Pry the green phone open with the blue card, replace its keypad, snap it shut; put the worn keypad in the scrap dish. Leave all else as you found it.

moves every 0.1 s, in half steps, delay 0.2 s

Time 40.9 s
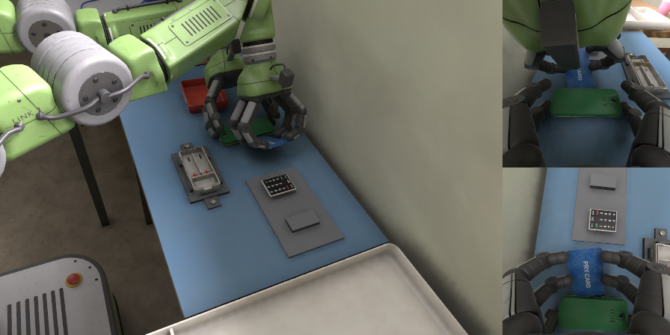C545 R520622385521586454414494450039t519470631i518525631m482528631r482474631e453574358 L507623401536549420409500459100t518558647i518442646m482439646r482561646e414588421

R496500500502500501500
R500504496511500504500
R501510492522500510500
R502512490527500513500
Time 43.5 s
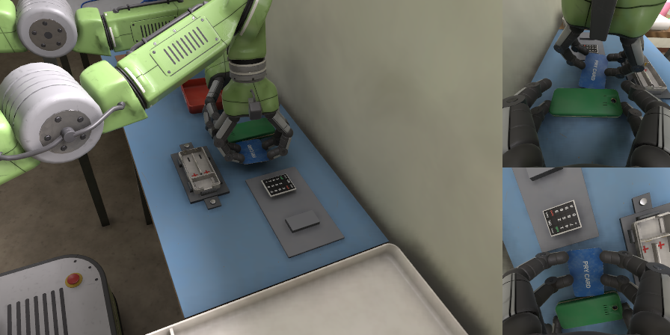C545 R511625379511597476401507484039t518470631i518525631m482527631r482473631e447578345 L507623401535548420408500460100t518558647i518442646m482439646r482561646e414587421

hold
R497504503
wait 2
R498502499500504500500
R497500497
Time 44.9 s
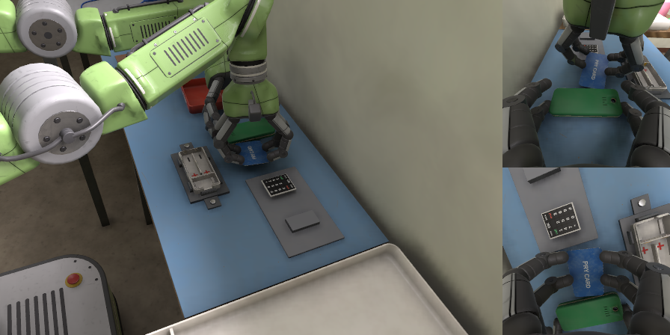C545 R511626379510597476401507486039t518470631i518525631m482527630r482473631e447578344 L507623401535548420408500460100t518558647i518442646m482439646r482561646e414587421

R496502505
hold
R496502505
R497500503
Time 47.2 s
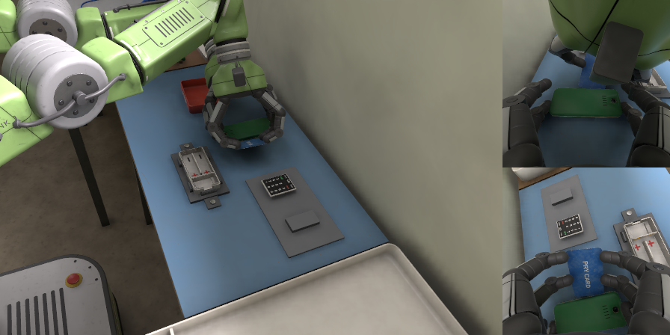C545 R510621381523582448403516483039t518470631i518525631m482527631r482473631e446575354 L507623401535548420408500460100t518558647i518442646m482439646r482561646e414587421

R504514491529500513500
R503514493529500513500
R500514494527500513500
R500508496519500507500
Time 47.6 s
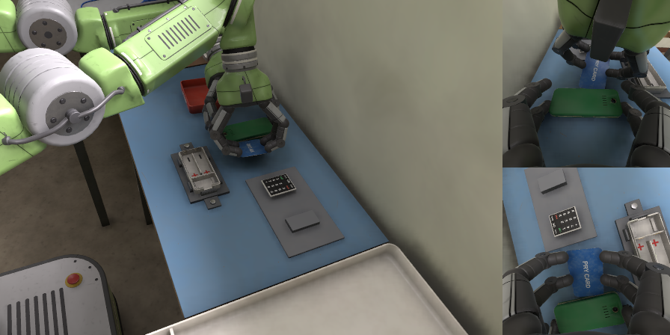C545 R511625380514594469402510486039t518470631i518525631m482527631r482473631e446577347 L507623401535548420408500460100t518558647i518442646m482439646r482561646e414587421

hold
hold
hold
R498498499 Lt500507500i500493500m500539502r500461502
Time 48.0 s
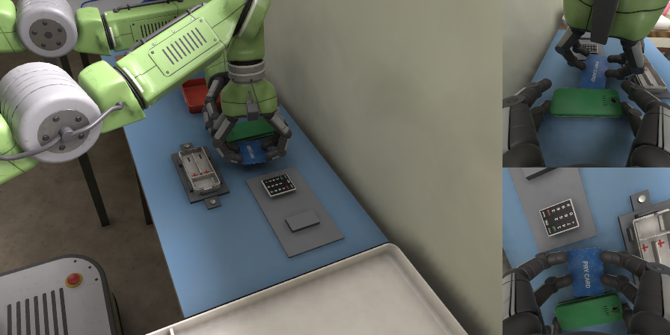C545 R511626379511597476401508486039t518470631i518525631m482527631r482473631e446578344 L507623401535548420408500460100t518558647i518442646m482439646r482561646e414587421

R499498497 L500500496t500512500i500488500m500532505r500468505
R500496494 L500498496t500511500i500489500m500529506r500471506
R504492489 Lm500527506r500473506
R510482480 Lm500525505r500474505
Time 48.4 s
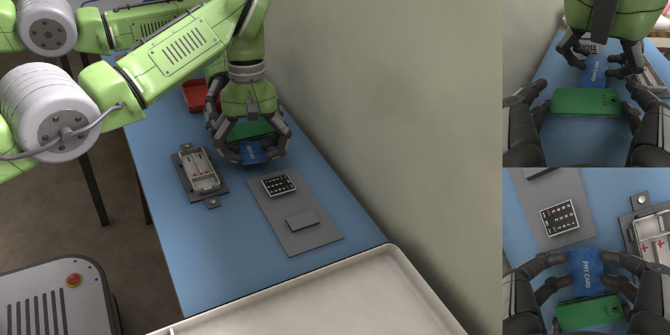C545 R511626379511597476401507486039t518470631i518525631m482527631r482473631e446578344 L507623401535548420408500460124t518570647i518430646m482439649r482562649e414587421

R514472473499496502500 Lm500523504r500476504
R521472463497484503500 Lm500521503r500478504
R528478455493474506500 Lm500519503r500480503
R528484455491468507500 L500500496m500518502r500482503
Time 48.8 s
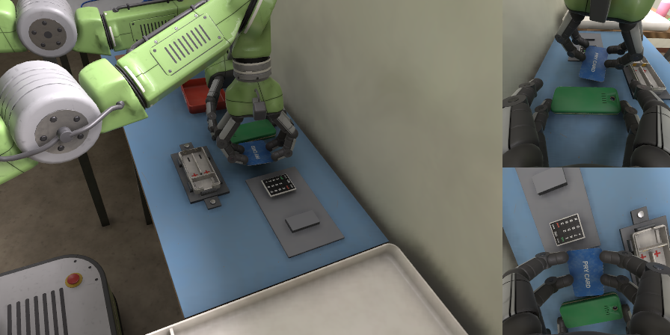C545 R515621372511596476403506478039t518470631i518525631m482527631r482473631e448576342 L507623401535548420408500460126t518571647i518429646m482438651r482562651e414587421

R524486458491466507500 L500498496m500516502r500484502
R521488463492470505500 L497492497m500514501r500486502
R518490468494476504500 L497486497m500512501r500487501
R514492475494480504500 L499480497m500510501r500489501
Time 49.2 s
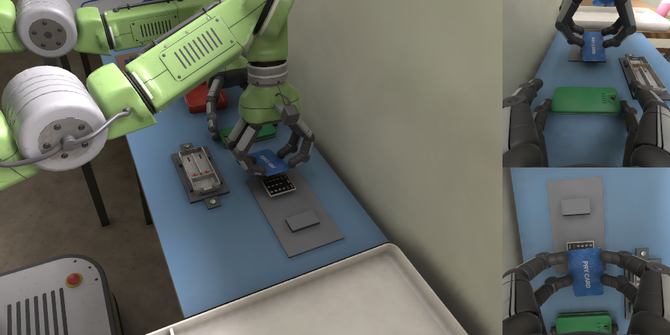C545 R521618364512595473410499456039t518470631i518525631m482527631r482473631e450577340 L507622401535548420409500460126t518571647i518429646m482438650r482562650e414587421

R507494481497486503500 L498478499m500508501r500491501
R504496491497492501500 L498484499m500507501r500493501
Lm500506501r500495500
R498498499 Lm500504500r500497500
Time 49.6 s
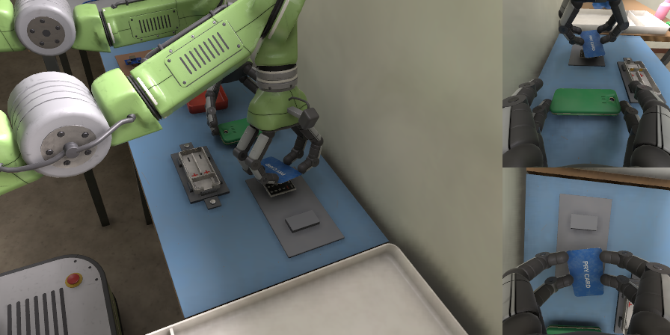C545 R523617361512595471414495448039t518470631i518525631m482527631r482473631e451577339 L507619401535548420409500460126t518571647i518429646m482437649r482562649e414586421

Lm500503500r500498500
Lm500501500r500499500
Lm500499500r500501500
Lm500498500r500502499
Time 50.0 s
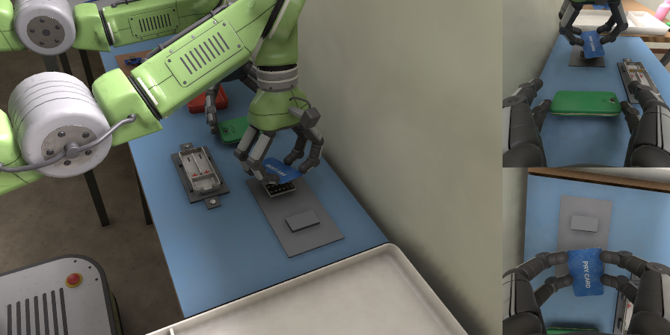C545 R522617361512595471414496448039t518470631i518525631m482527631r482473631e451577339 L508619401535548420409500460126t518571647i518429646m482437648r482563649e414586421

L499498497m500497499r500504499
Lm500495499r500505499
Lm500495499r500506499
Lm500496499r500504499
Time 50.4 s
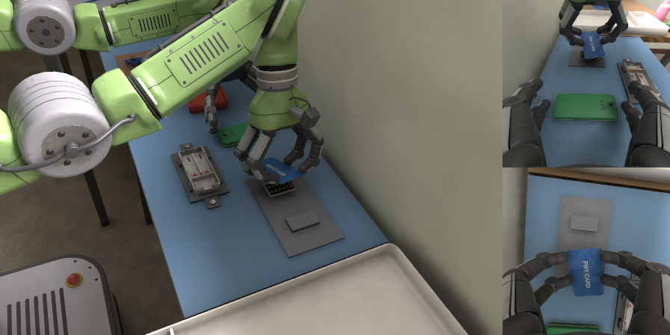C545 R522617361512595471414496449039t518470631i518525631m482527631r482473631e451577339 L508618401535548420409500459126t518571647i518429646m482432648r482568648e414586421

hold
L498498499500494500500t500493500i500506500m500504499r500496499
L496494499500482500500t500487500i500512500m500510500r500489500
L494492498502470501500t500488500i500512500m500511500r500489500
L495490496501460503500t500492500i500512500m500511500r500489500
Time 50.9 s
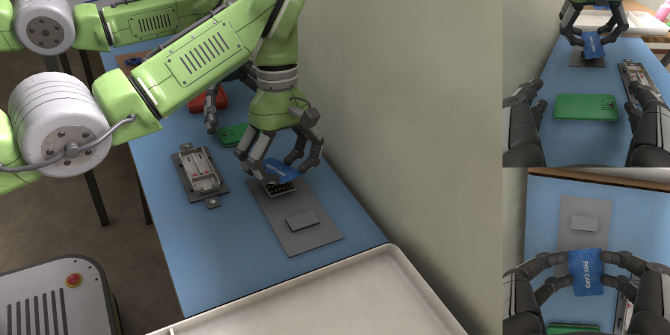C545 R523617361512595471414495449039t518470631i518525631m482527631r482473631e451577339 L508618401540548422411500454112t518564647i518436647m482435647r482565647e411587420

L497492497501452503500t500496500i500512500m500511500r500489500
L497496497500446500500t500497500i500512500m500511500r500489500
L497500497500444500500t500495499i500512496m500511499r500489499
R498498499e502498501 L499500497501444503500t500493499i500511492m500511494r500489494e435522463
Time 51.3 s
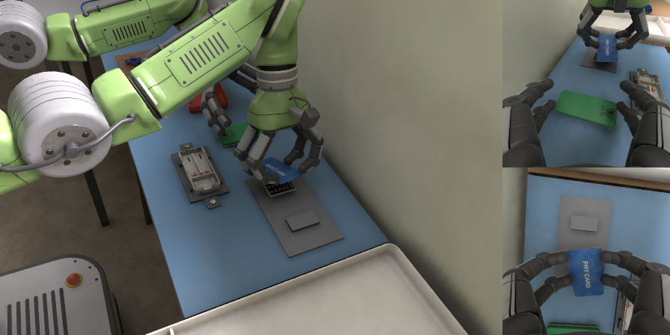C545 R522617361512595471414496449039t518470631i518525631m482527631r482473631e451577339 L508617401560550438428499430091t518555647i518449647m482447647r482553647e396593412

Re500496500 L500500496501444503500t500492500i500506495m500510492r500490492
L500502496502444501500t500491498i500503496
L500500496502446501500t500491494
L500502496502446501500t500495498i500507498m500506499r500494499
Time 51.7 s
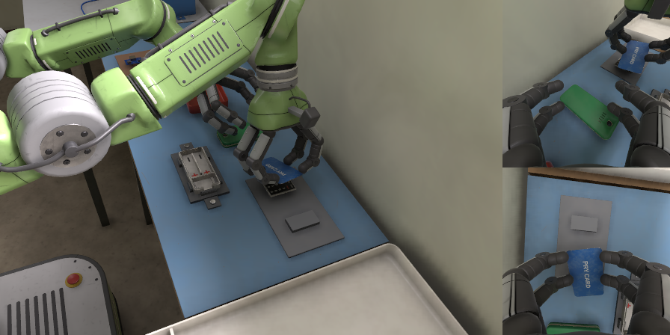C545 R522617361512595471414496449039t518470631i518525631m482527631r482473631e451577339 L508617401579552467463498407070t518547646i518461640m482461641r482539640e383595404

L500500496502444501500t500485501i500521494m500521494r500479494
L500500496502444501500t500498497i500499500m500499500r500501500
L501500496502448501500t500494497i500504499m500504499r500496499
L503500497502452501500t500505495i500488502m500488502r500512502
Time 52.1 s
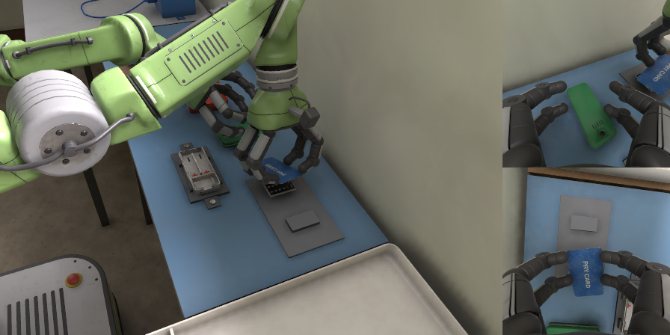C545 R522617361512595471414496449039t518470631i518525631m482527631r482473631e451577339 L509618401585553506507499400043t518533643i518474637m482474636r482526636e379593401

L503500499501460503500
L500500500500468500500
L498500499500478500500
L498498499
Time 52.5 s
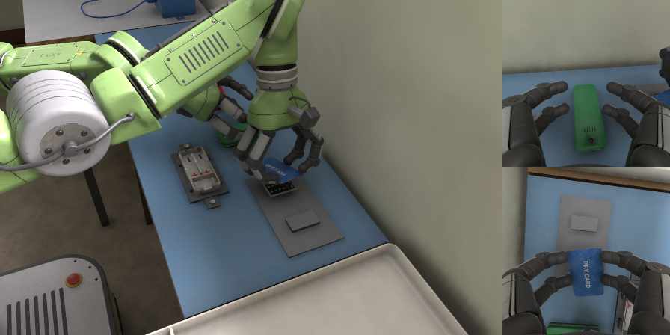C545 R522617361512595471414496449039t518470631i518525631m482527631r482473631e451577339 L509618401579553531536500407058t518537639i518463638m482463638r482537638e385593398

hold
hold
hold
hold
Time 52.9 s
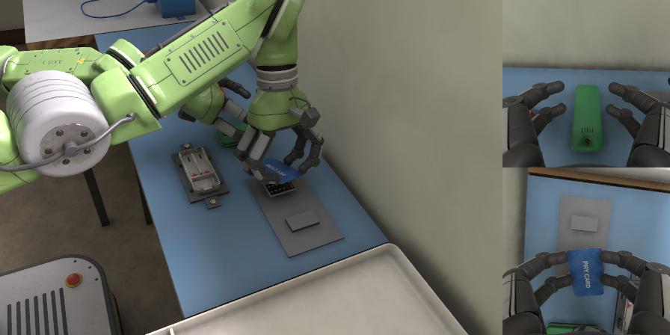C545 R522617361512595471414496449039t518470631i518525631m482527631r482473631e451577339 L509618401578553534540500408060t518538638i518462638m482462638r482538638e386593397

L499516497
L501530496
L501530496
L501520496
L499510497
